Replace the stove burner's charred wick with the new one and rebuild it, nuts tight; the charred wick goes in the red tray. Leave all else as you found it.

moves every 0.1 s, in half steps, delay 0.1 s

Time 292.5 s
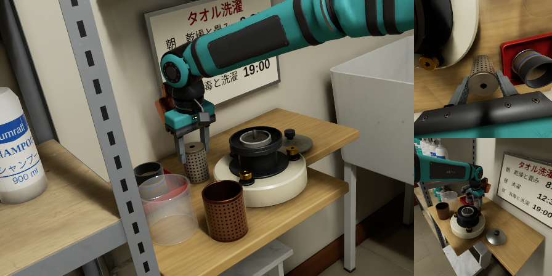C524 R475616485491599513419500441057

R505432484
R508414466
R512412439
R517416416
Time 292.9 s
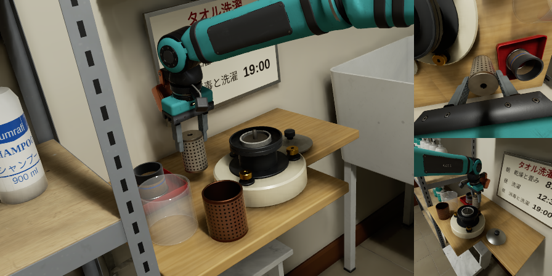C524 R476605482491599513419500441057

R528424401
R536426400
R549426412
R562426432
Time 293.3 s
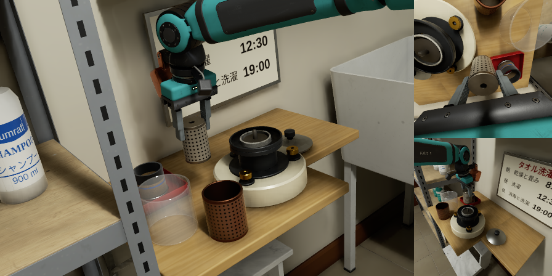C524 R481592465491599513419500441057

R577430460
R589438486
R601450515
R606458535
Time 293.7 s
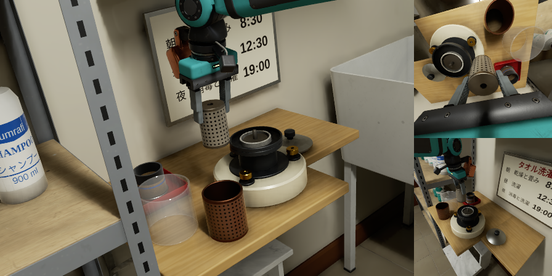C524 R494580459490599513419500441057

R599474548
R586486548
R559504538
R535514523
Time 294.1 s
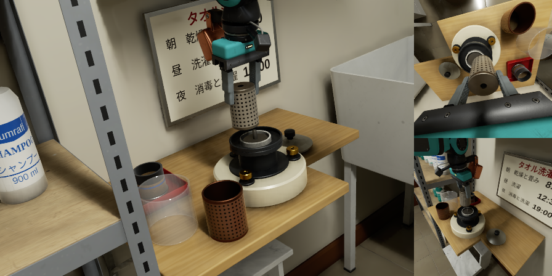C524 R510577467490599513419500441057

R517516510
hold
hold
hold
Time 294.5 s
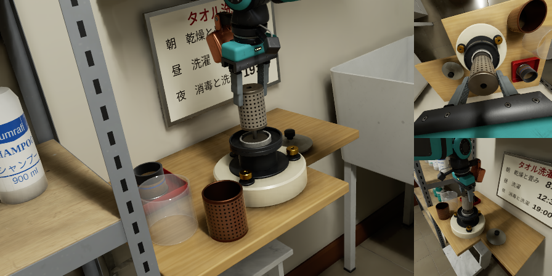C524 R513579469491599513419500441057

hold
R500508500
R500520500
R500528500
R501530498
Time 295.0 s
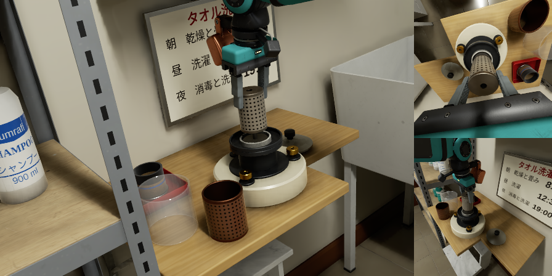C524 R513581469491599513419500441057

R501528498
R501524498
R501516498
hold
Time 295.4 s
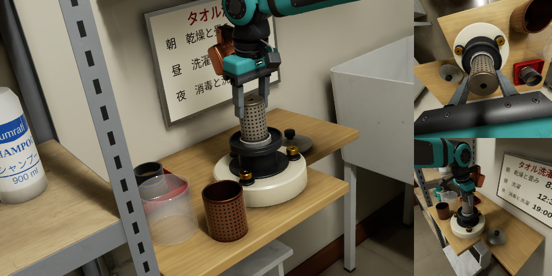C524 R512587469491599513419500441057

hold
hold
R501502498500500500521
hold
hold
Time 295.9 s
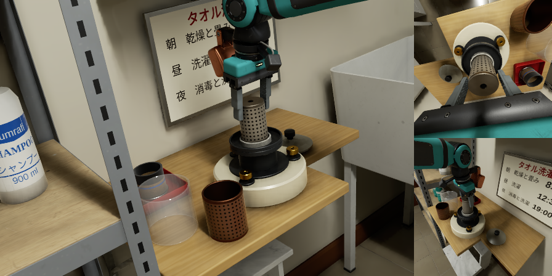C524 R512587469491599513419500441065

hold
R503486500
R503472500
R501452496
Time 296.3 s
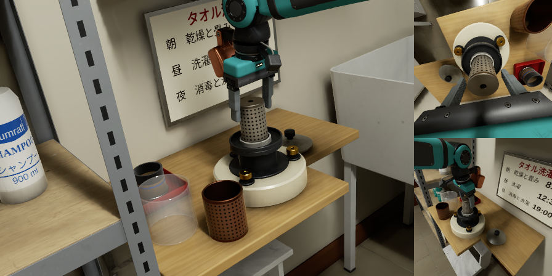C524 R512587469491599513419500441078

R497436490
R489436475
R478452452
R466472428
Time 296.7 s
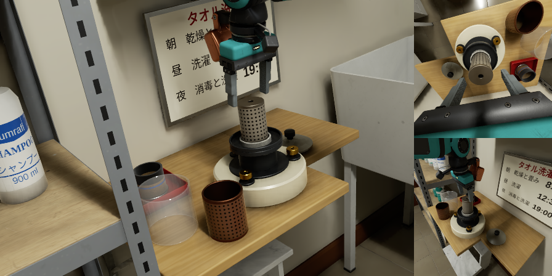C524 R511577467491599513419500441078

R458486412
R456500411500500500520
R463516421
R466538431
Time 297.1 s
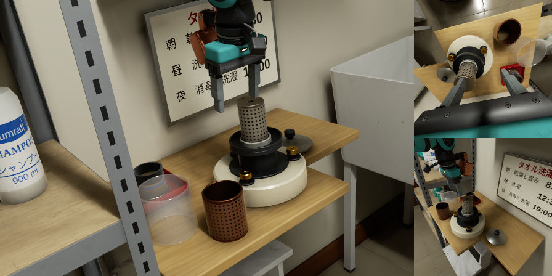C524 R504575452491599513419501441078

R468560432
R466578431
R464588427
R466590428
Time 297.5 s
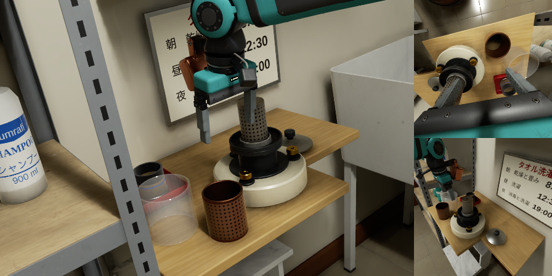C524 R499584442491599513419501441098

R469586430
R475574442
R484558461
R493540480
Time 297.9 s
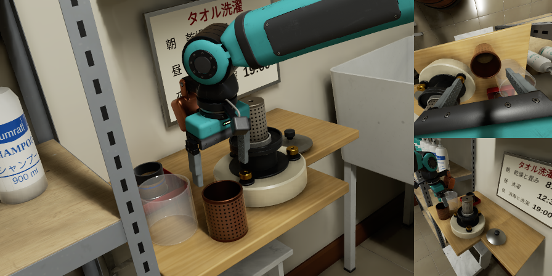C524 R493600430491599513419501441098

hold
hold
hold
hold
R502510501
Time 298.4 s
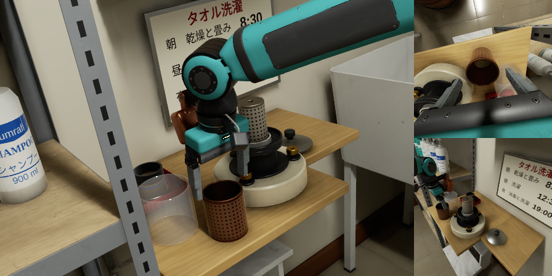C524 R492605428491599513419500441098

R503522502
R503536502
R502538501
R502536501
